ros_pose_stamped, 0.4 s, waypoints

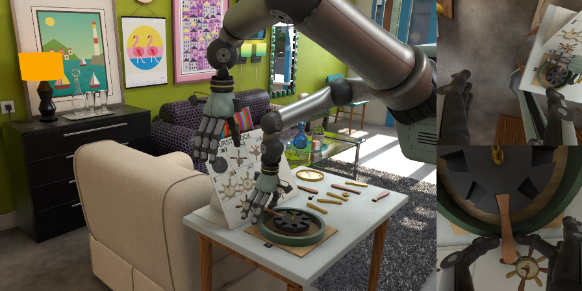R 530 57 38, 5 1 -100, 7 100 2, 23, tips 0 -24 128, 23 92 137, 0 17 131, -23 91 138. L 478 365 351, 0 0 -100, 9 -100 0, 126, tips 0 76 145, 23 -74 147, 0 -74 147, -23 -74 147. Base. Camera -109 1091 640, 61 -74 -29, -77 -64 1
right_pose: {position: {x: 0.5297, y: 0.0574, z: 0.0377}, orientation: {x: 0.037, y: 0.999, z: 0.008, w: 0.025}}
right_gripper: {position: 0.0231}
right_thumb: {thumb_x: 0.0000, thumb_y: -0.0236, thumb_z: 0.1284}
right_index: {index_x: 0.0230, index_y: 0.0923, index_z: 0.1373}
right_middle: {middle_x: 0.0000, middle_y: 0.0173, middle_z: 0.1313}
right_ring: {ring_x: -0.0230, ring_y: 0.0908, ring_z: 0.1377}
left_pose: {position: {x: 0.4783, y: 0.3654, z: 0.3505}, orientation: {x: -0.999, y: -0.047, z: 0.001, w: 0.002}}
left_gripper: {position: 0.1261}
left_thumb: {thumb_x: 0.0000, thumb_y: 0.0757, thumb_z: 0.1449}
left_index: {index_x: 0.0230, index_y: -0.0740, index_z: 0.1466}
left_middle: {middle_x: 0.0000, middle_y: -0.0740, middle_z: 0.1466}
left_ring: {ring_x: -0.0230, ring_y: -0.0740, ring_z: 0.1466}
base: {forward: 0.0000, left: 0.0000, turn_left: 0.000}

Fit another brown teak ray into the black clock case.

right_pose: {position: {x: 0.5292, y: 0.0569, z: 0.0428}, orientation: {x: 0.037, y: 0.999, z: 0.007, w: 0.025}}
right_gripper: {position: 0.0282}
right_thumb: {thumb_x: 0.0000, thumb_y: -0.0253, thumb_z: 0.1293}
right_index: {index_x: 0.0230, index_y: 0.1003, index_z: 0.1312}
right_middle: {middle_x: 0.0000, middle_y: 0.0236, middle_z: 0.1306}
right_ring: {ring_x: -0.0230, ring_y: 0.1021, ring_z: 0.1298}
base: {forward: -0.0001, left: -0.0001, turn_left: 0.000}
